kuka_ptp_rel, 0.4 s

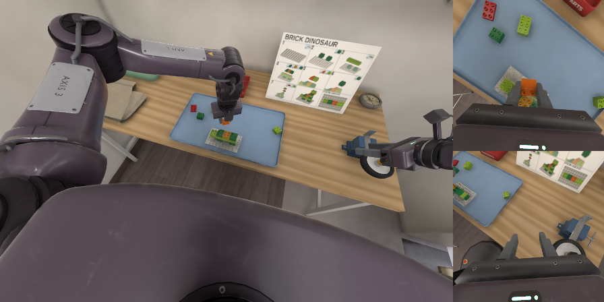R joints 109 102 -106 121 -60 7 -104, 449 -365 209, 48 32 -82, 57 -82 0, 44. L joints 96 26 -109 92 -74 -9 4, 536 124 107, 21 11 -97, 47 -88 0, 31. Torso joints 722. Camera 117 14 633, 45 11 -89, 24 -97 0

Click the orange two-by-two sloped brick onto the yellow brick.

R: PTP_REL {A1 -0.09, A2 -0.04, A3 -0.13, A4 0.02, A5 0.19, A6 -0.12, A7 -0.01}
L: PTP_REL {A1 7.02, A2 -9.47, A3 -9.85, A4 -0.37, A5 1.63, A6 9.87, A7 32.49}
L: GRIP(0.1)
SET_torso({t1 1.1})
